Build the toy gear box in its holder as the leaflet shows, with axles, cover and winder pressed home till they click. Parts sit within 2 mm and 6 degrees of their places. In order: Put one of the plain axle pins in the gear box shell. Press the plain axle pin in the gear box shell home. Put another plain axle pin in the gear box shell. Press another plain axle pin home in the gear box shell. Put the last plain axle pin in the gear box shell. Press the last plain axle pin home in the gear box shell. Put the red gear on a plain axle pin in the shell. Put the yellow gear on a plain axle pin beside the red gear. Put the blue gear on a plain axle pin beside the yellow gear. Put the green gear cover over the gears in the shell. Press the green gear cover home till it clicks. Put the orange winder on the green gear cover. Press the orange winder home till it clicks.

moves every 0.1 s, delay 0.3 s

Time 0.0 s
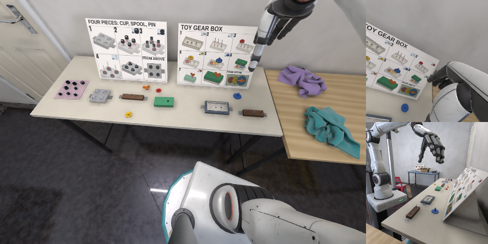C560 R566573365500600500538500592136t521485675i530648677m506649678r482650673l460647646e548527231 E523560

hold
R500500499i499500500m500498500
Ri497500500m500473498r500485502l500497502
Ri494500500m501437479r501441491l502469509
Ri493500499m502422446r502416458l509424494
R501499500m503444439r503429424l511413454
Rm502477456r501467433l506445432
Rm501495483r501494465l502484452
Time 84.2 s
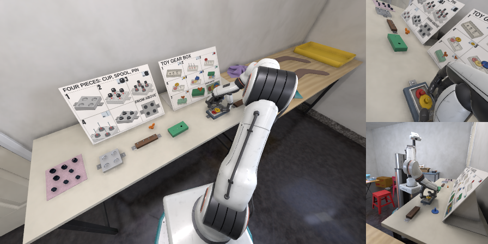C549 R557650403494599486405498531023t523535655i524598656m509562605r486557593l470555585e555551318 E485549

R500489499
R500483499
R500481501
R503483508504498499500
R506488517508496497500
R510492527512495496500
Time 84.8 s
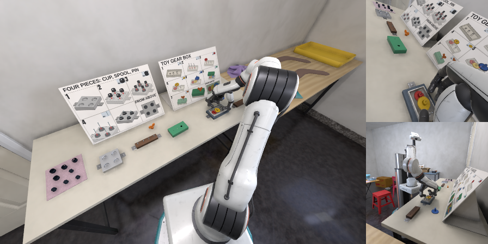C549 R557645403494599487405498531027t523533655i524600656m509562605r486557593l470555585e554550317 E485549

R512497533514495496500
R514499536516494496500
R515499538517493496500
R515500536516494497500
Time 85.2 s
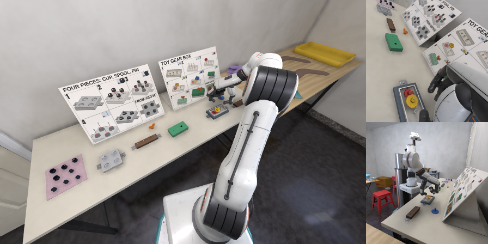C549 R561640413499600499403499525028t523532655i524601656m509562605r486557593l470555585e555552319 E485549

R514503533516495497500
R512506528514495497500
R509508522512496498500
R506512514509498499500
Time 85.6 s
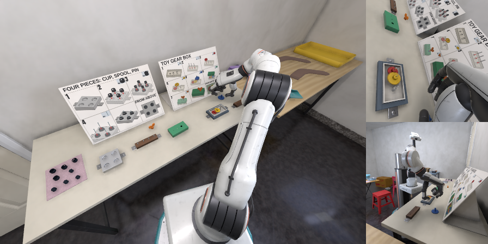C549 R567640431502598522401499516028t523532655i524601656m509562605r486557593l470555585e558558325 E485549

R503514507506499499500
R501508502
R500502499
hold
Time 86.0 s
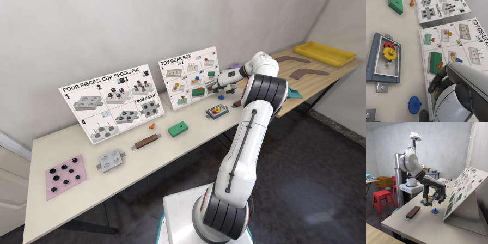C549 R571645440503593535401499511028t523532655i524601656m509562605r486557593l470555585e560562327 E485549

hold
R500503499
R500507499
R500511499
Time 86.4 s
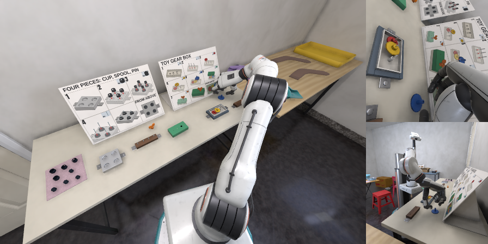C549 R571647441504593537401500510028t523532655i524601656m509562605r486557593l470555585e560561327 E485549

R500511499
R500511499
R500509499
R499506498
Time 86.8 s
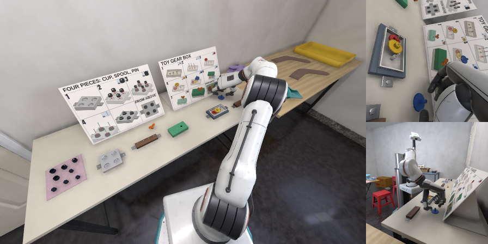C549 R571650441504593537401500510028t523532655i524601656m509562605r486557593l470555585e560562328 E485549

R499504498
hold
Ri499501501
hold
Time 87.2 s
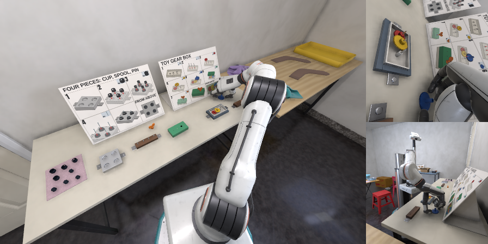C549 R571654440504593537401500510028t523532655i524600656m509562605r486557593l470555585e561563328 E485549

hold
Rt501507500i500496500
hold
Ri501495500
Rt501503500i501496500
Ri500496501
Ri500496501
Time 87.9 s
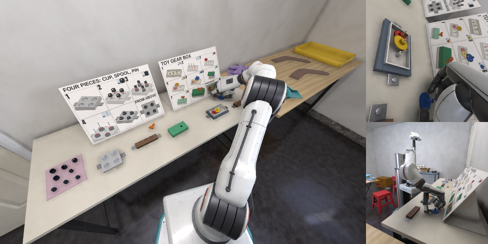C549 R571654441503593537401500510021t524538654i524598656m509562605r486557593l470555585e561563328 E485549

Rt500499500i500499500m500500499l500500499
Rt500500499i500499499m500500496r500500496l501500496
Rm500499495
Rt500503500i500497500m500500495r500500496l501501496
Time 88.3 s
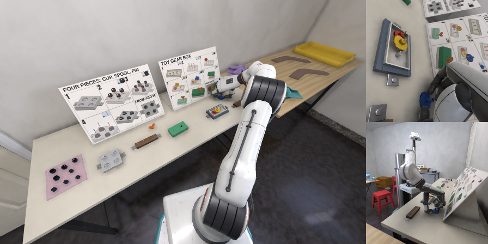C549 R571654441503593537401499510019t524539655i524595656m509562605r486557593l470555585e561563328 E485549

Rm500500495r500500496l501501496
Rm500500496r500501496l500501497
Rt500502499m500500496l500501497
R501497499m500501497r499501498
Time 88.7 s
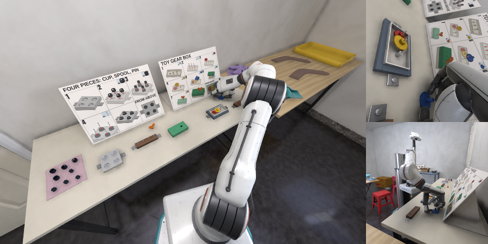C549 R571654441503593537401500510019t524539654i524595656m509562599r486557589l470556580e561563328 E485549

R501488499r499502498
R499476495500502500500
R496468487500505500500m500500501r500501500
R493469475500506500500l500500501
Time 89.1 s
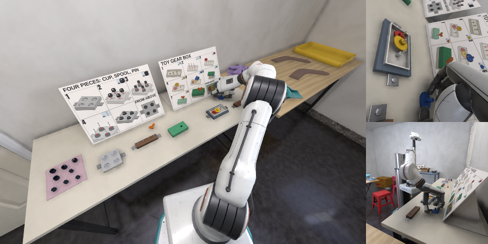C549 R571653440504593537401500510019t524538654i524595657m509562595r486558585l470557577e561563328 E485549

R490476463500507500500m500500502r500500501
R489485457500507500500
R489491457500507500500
R490496462499506500500
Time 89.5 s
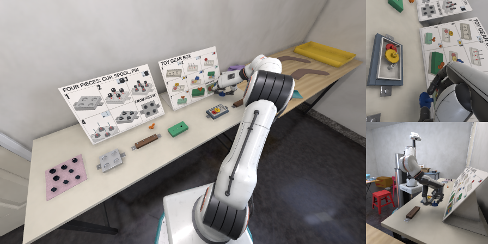C549 R569641433506593537402500518019t524538654i524595657m509563595r486559585l469557577e555549315 E485549

R491498467498504501500t501503500i501496499m500500499r500500499l501500499
R493500473499503501500
R495502478499503500500m500500498
R496502486r499501499
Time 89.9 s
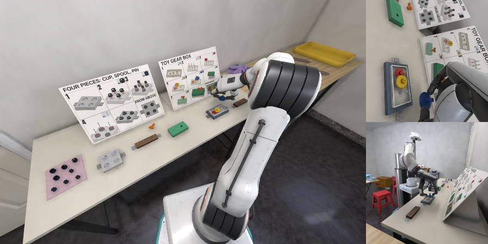C549 R565638416510592537404500528019t524538654i524595657m509563596r486559585l469557577e549538300 E485549

hold
R500500499t500503499i500498499
Rm500500501
Rr500500501l501500501
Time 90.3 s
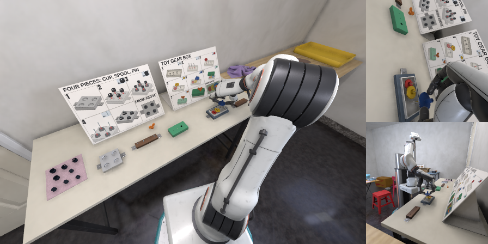C549 R563639408511593536405500531019t524538655i524594657m509563594r486559584l470557577e546536295 E485549

R500502499m500500502
R501507498
R501509498
R501507499
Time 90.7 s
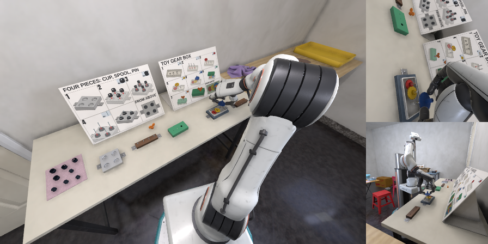C549 R563639408511593536405500531019t524538655i524594657m509563595r486559585l470558577e546536295 E485549

R500504500
hold
hold
hold
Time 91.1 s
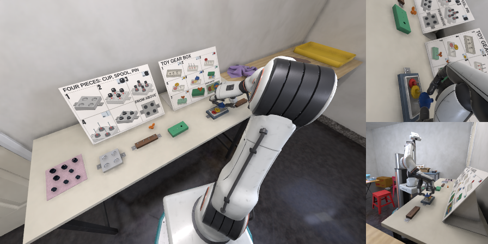C549 R563643407511593535405500531019t524538655i524594657m509563596r486559585l470558577e547537296 E485549

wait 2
R499500498
R499502498
R500502499
R500503500
R500504500
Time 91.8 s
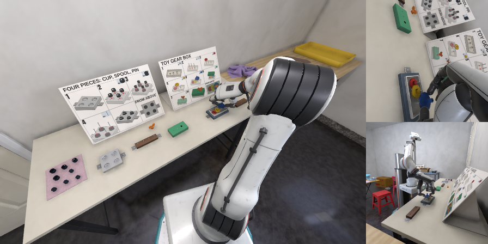C549 R563643407511593535405500531019t524538655i524594657m509563596r486559585l470558577e547537296 E485549

R500506499
R500507499
R500507499
hold
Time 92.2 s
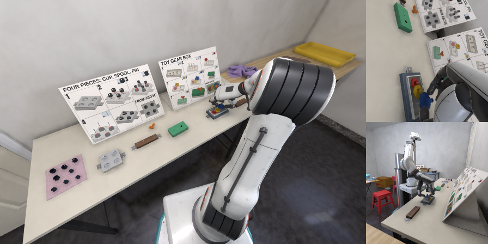C549 R563645407511593535405500531019t524538655i524594657m509563596r486559585l470558577e547537297 E485549

hold
hold
hold
Rt500501499i500499499
